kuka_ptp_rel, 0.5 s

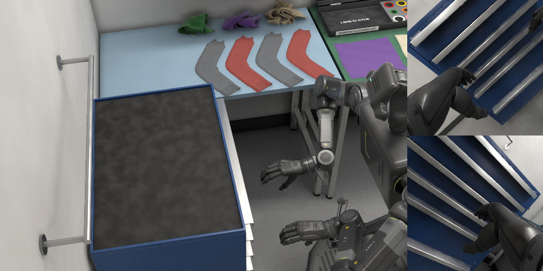R joints 18 60 -77 125 -62 -72 109, 375 -220 657, 65 0 -76, 76 0 65, 79, tips 15 0 125, 21 94 125, 4 94 126, -13 95 122, -28 94 107. L joints 75 32 -124 135 -20 -93 107, 362 57 688, 39 -10 -91, -88 24 -41, 80, tips 15 1 124, 21 -94 125, 4 -94 125, -13 -95 122, -28 -96 107. Torso joints 174. Base. Camera 726 1044 2286, -5 -70 -72, -99 14 -6

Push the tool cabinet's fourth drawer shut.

R: PTP_REL {A1 -1.67, A2 1.98, A3 -0.52, A4 3.20, A5 0.10, A6 -1.30, A7 -0.91}
R: GRIP(79.2)
L: PTP_REL {A1 -3.49, A2 0.94, A3 1.59, A4 -0.46, A5 -3.21, A6 0.10, A7 -1.99}
L: GRIP(79.7)
